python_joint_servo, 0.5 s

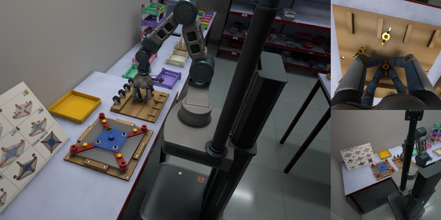R joints 82 -86 17 133 0 30 -51, 368 -144 20, 0 0 -100, 58 82 0, 28, tips 0 -24 157, 24 0 157, 0 23 158, -23 0 158. Torso joints 593. Base. Camera 24 777 754, 17 -75 -63, -95 -29 9
arm.servo_j([1.436, -1.505, 0.303, 2.318, -0.002, 0.520, -0.882])
arm.gripper.move(0.028)
arm.move_thumb(0.000, -0.024, 0.157)
arm.move_index(0.024, 0.000, 0.157)
arm.move_middle(0.000, 0.023, 0.158)
arm.move_ring(-0.023, 0.000, 0.158)
torso.move(0.593)
base.move(0.000, 0.000, 0.000)

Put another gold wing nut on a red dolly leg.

arm.servo_j([1.435, -1.504, 0.313, 2.319, -0.002, 0.505, -0.883])
arm.gripper.move(0.018)
arm.move_thumb(0.000, -0.019, 0.157)
arm.move_index(0.019, 0.000, 0.157)
arm.move_middle(0.000, 0.018, 0.157)
arm.move_ring(-0.018, 0.000, 0.157)
